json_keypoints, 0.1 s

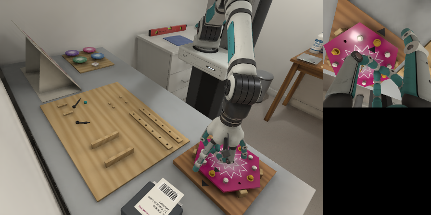R 538 466 888, 0 -1 -100, -37 -93 1, 10, tips 0 -12 132, 88 -29 146, 8 10 133, -8 11 132, -89 -29 145. Base. Camera 975 635 1378, -56 -57 -60, -75 65 8
{"arm": {"points": [538.4, 466.4, 1008.3, 543.5, 479.3, 888.2, 532.6, 451.8, 888.4], "thumb": [0.0, -12.3, 132.2], "index": [88.3, -28.7, 145.5], "middle": [7.6, 10.4, 132.5], "ring": [-7.7, 10.7, 132.2], "little": [-88.7, -28.5, 145.2]}, "base": [0.0, 0.0, 0.000]}

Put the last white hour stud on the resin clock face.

{"arm": {"points": [537.6, 518.7, 1010.3, 541.7, 527.8, 890.3, 534.2, 509.2, 890.4], "thumb": [0.0, -2.3, 124.2], "index": [88.8, -28.7, 145.5], "middle": [1.1, 1.9, 125.0], "ring": [-2.7, 3.7, 126.2], "little": [-89.2, -28.9, 145.4]}, "base": [-0.1, 0.1, 0.000]}
